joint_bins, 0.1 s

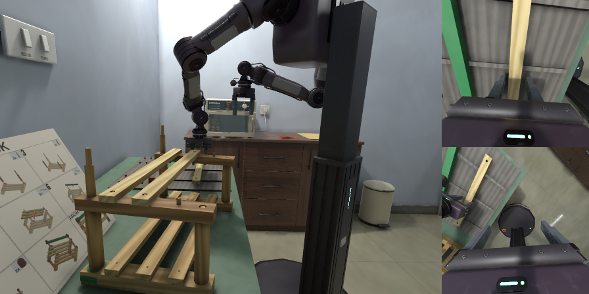R joints 3 0 -37 112 5 -114 33, 376 -14 282, 0 0 -100, 0 -100 0, 110. L joints 46 38 -88 73 -54 -24 -104, 421 221 55, -1 0 -100, -66 -75 1, 43. Torso joints 926. Base. Camera -474 917 367, 72 -67 -21, -67 -74 3

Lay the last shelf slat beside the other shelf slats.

128 128 128 128 128 128 128 255 128 122 127 119 130 130 125 100 128 128 128 128
